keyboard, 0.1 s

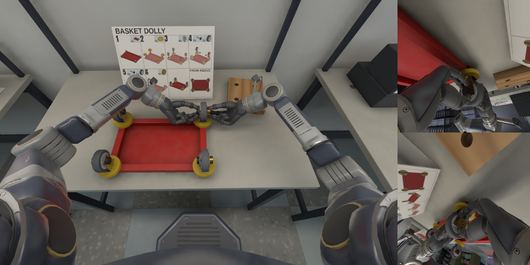R 47 512 432, -100 1 -1, 1 99 11, 20, tips 15 29 124, 24 64 124, 7 65 124, -10 40 61, -21 40 55. L -13 513 429, 100 0 0, 0 -97 24, 18, tips 17 -30 124, 24 -63 125, 6 -62 125, -10 -43 56, -22 -41 51. Base. Head 0 57. Camera 599, 0 84 54, 100 0 0

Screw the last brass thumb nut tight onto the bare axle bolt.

R> k10 x15 thumb 1 1 -1 little 0 0 -1 L> i9 x15
